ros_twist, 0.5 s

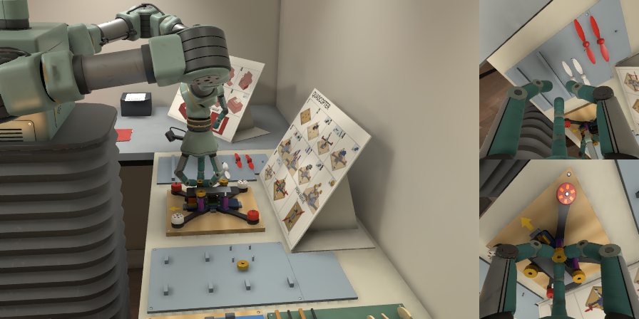R 410 34 56, 0 0 -100, 92 39 0, 18, tips 0 -17 131, 15 8 132, -14 8 131. L 448 304 130, 0 0 -100, 100 -5 0, 25, tips 0 21 147, 18 -10 147, -18 -10 146. Base. Camera 364 -1097 572, 12 92 -37, 99 -12 2

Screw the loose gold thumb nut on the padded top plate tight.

right_twist: {linear: {x: 0.000, y: 0.001, z: 0.000}, angular: {x: 0.00, y: 0.00, z: -2.11}}
right_gripper: {position: 0.003}
right_thumb: {thumb_x: 0.000, thumb_y: 0.004, thumb_z: -0.003}
right_index: {index_x: -0.006, index_y: -0.004, index_z: -0.006}
right_middle: {middle_x: 0.008, middle_y: -0.005, middle_z: -0.005}
left_twist: {linear: {x: 0.000, y: 0.000, z: 0.000}, angular: {x: 0.00, y: 0.00, z: 0.00}}
left_gripper: {position: 0.026}
left_thumb: {thumb_x: 0.000, thumb_y: 0.000, thumb_z: 0.000}
left_index: {index_x: 0.000, index_y: 0.000, index_z: 0.000}
left_middle: {middle_x: 0.000, middle_y: 0.000, middle_z: 0.000}
cmd_vel: {linear: {x: 0.000, y: 0.000}, angular: {z: 0.000}}
